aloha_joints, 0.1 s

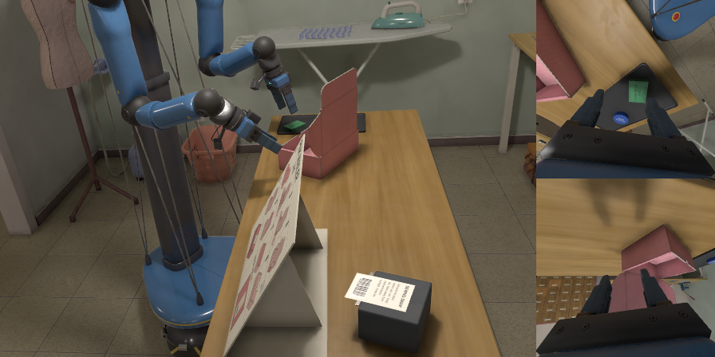R joints -2 -1 111 34 -76 -51, 531 -83 133, 49 55 -67, -79 61 -7, 52. L joints -8 -19 134 -13 -104 71, 339 229 101, 19 20 -96, -92 39 -10, 74. Torso joints 770. Base. Camera 1409 -1092 749, -59 65 -48, 77 63 -10
[-0.136, -0.338, 2.331, -0.228, -1.823, 1.241, 0.79, -0.028, -0.017, 1.932, 0.589, -1.319, -0.886, 0.55, 0.770, 0.000, 0.000, 0.000]

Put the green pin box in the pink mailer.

[-0.197, -0.373, 2.334, -0.278, -1.833, 1.444, 0.79, -0.028, -0.017, 1.931, 0.589, -1.318, -0.886, 0.55, 0.770, 0.000, 0.000, 0.000]
